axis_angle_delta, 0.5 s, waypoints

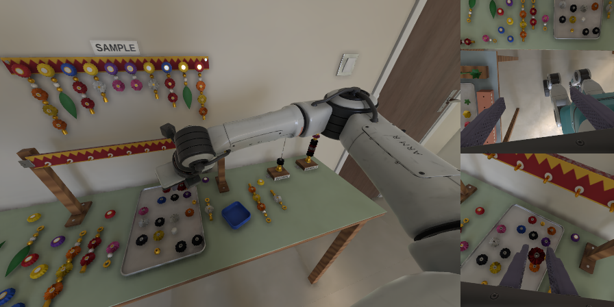R 540 -50 162, 58 12 -81, 21 -98 0, 34. L 260 267 378, 0 0 -100, 0 -100 0, 128. Head -26 33. Camera 150 -38 511, 75 -36 -55, -43 -90 0

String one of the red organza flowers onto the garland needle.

right position: -5.8 -16.8 7.3; rotation: -0.02 0.03 -1.00 12.8; gripper: 3.2
left position: 0.0 0.0 0.0; rotation: 0.57 -0.33 0.75 0.2
head: 0.1 0.0
